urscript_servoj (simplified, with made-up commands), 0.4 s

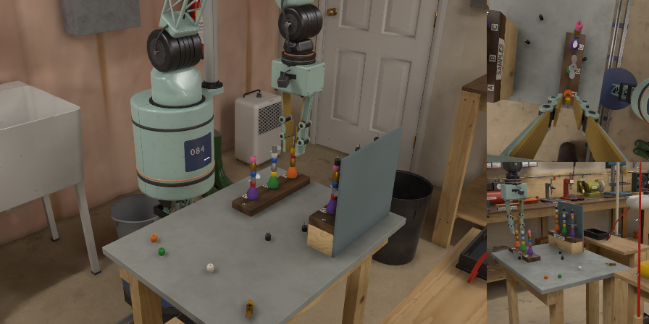R joints 2 25 133 0 22 88, 560 -16 128, 0 0 -100, -100 0 0, 30. Torso joints 147. Camera 1332 -1043 682, -62 66 -43, 73 69 1
servoj([0.0300, 0.4328, 2.3274, 0.0033, 0.3806, 1.5398])
rq_move(212)
set_torso([0.147])

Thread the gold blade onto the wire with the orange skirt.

servoj([0.0393, 0.3582, 2.2884, 0.0025, 0.4926, 1.4988])
